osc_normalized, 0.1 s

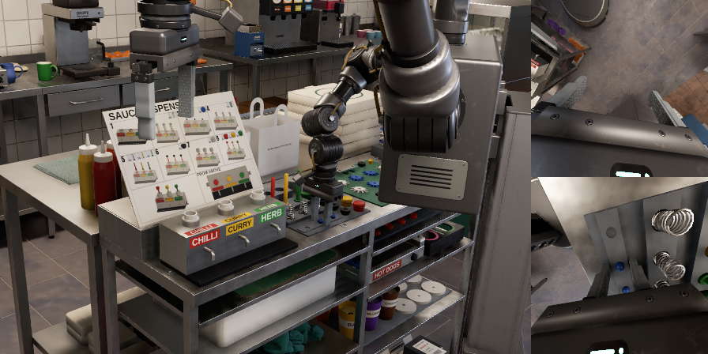R 344 -390 16, 0 0 -100, 87 -48 0, 35. L 387 501 523, 0 0 -100, 0 100 0, 110. Base. Camera 23 1252 746, 27 -90 -34, -95 -30 3

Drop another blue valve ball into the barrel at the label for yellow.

[0.000, 0.000, 0.000, 0.000, 0.000, 0.000, 0.77, 0.000, 0.000, 0.000, 0.000, 0.000, 0.000, -1.00, 0.000, 0.000, 0.000]
